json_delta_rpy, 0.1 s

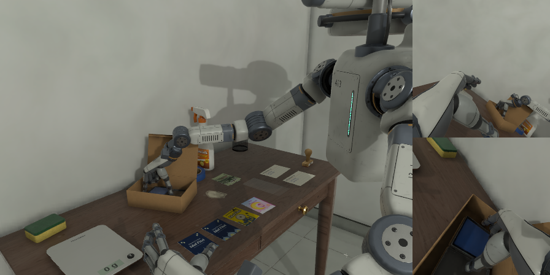R 605 -278 32, -4 3 -100, 96 -29 -4, 60, tips 15 -5 125, 15 97 126, 6 44 67, -10 42 59, -22 40 54. L 481 197 158, -3 -100 -5, -94 5 -34, 96, tips 15 12 123, 21 -106 124, 4 -106 125, -13 -107 122, -28 -104 102. Camera 436 723 524, -1 -96 -29, -100 2 -3

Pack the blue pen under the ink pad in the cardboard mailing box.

{"right": {"position": {"x": -0.1, "y": 0.0, "z": 2.4}, "grip": 0.61, "thumb": {"thumb_x": -0.2, "thumb_y": 1.3, "thumb_z": 0.0}, "index": {"index_x": -0.2, "index_y": -0.6, "index_z": -1.0}, "middle": {"middle_x": 0.0, "middle_y": -0.7, "middle_z": 1.4}}}
